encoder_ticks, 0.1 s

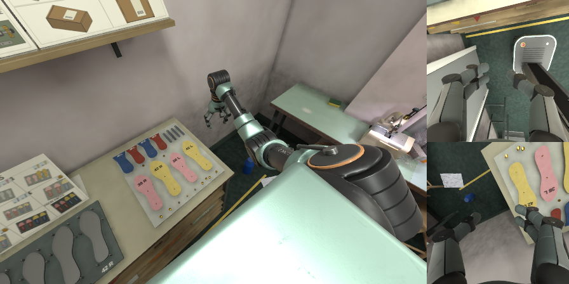R joints 35 22 74 20 -110 -76, 569 -402 1114, 0 0 -100, 34 94 0, 59, tips 0 -39 145, 12 37 147, -12 37 147. L joints -38 9 128 0 -92 89, 207 290 962, -3 13 -99, -11 -99 -12, 30, tips 0 24 145, 12 -23 147, -12 -23 147. Torso joints 945. Base. Head -36 52. Camera 113 -45 1700, 50 -36 -79, -59 -81 0
2445,2301,2891,2270,796,1178,59,0,-39,145,12,37,147,-12,37,147,1614,2151,3504,2049,1005,3065,30,0,24,145,12,-23,147,-12,-23,147,945,0,0,2048,1638,2640

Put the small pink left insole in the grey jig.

2444,2302,2894,2271,795,1178,60,0,-39,146,12,38,147,-12,38,147,1613,2150,3505,2048,1006,3065,30,0,24,145,12,-23,146,-12,-23,146,945,-1,-1,2052,1638,2640
